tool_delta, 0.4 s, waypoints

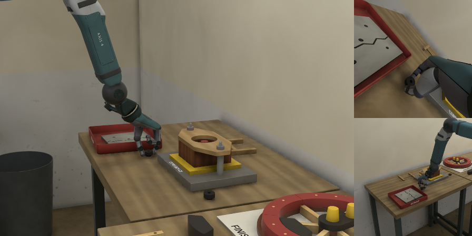R -93 495 1526, 0 100 0, 89 0 46, 13, tips 15 27 124, 15 67 125, 6 44 68. Base. Camera 1361, 0 24 97, 100 0 0

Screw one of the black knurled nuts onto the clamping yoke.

R500500488500500500487t500509498i501492498m500500496 B500500500
